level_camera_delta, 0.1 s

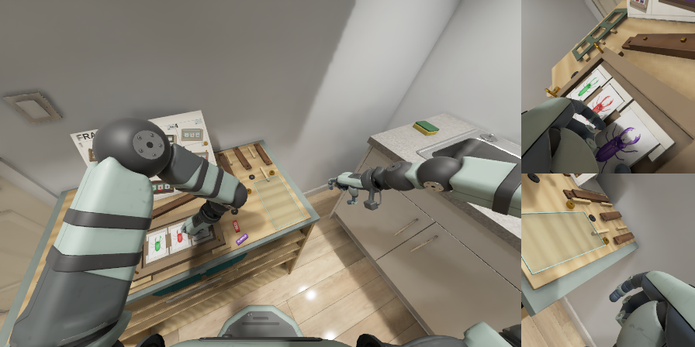R 265 480 344, 0 100 -1, -58 0 82, 39, tips 12 4 96, 13 74 97, 6 36 62, -8 34 55. L -211 572 273, -7 99 15, 91 0 41, 29, tips 13 -11 91, 13 -69 92, 6 -37 53, -9 -36 47. Base. Head 0 47. Camera 1450, 0 73 68, 100 0 0

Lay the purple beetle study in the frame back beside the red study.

R500500500500500500501t500500500i500500500m500500499r500500499 L500498500500500500501t500501500i500500501m500500500r500500500 B500500500
